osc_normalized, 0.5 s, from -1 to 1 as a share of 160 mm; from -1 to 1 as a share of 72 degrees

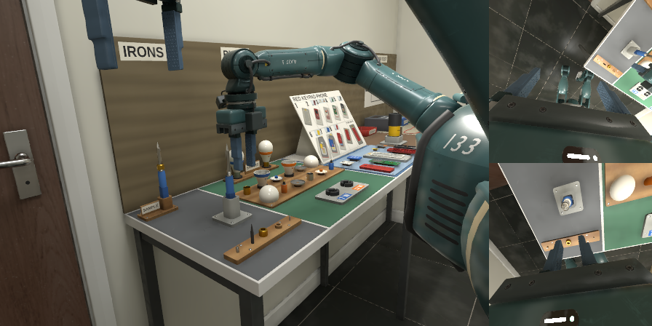R 481 -140 157, 1 0 -100, -34 -94 0, 30. L 470 156 364, 0 0 -100, 0 -100 0, 110. Base. Camera 205 471 331, 40 -88 -25, -92 -40 -6

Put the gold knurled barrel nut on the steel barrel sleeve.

[-0.282, 0.243, -0.454, 0.000, 0.000, 0.000, 0.45, 0.000, 0.000, 0.000, 0.000, 0.000, 0.000, -1.00, 0.000, 0.000, 0.000]
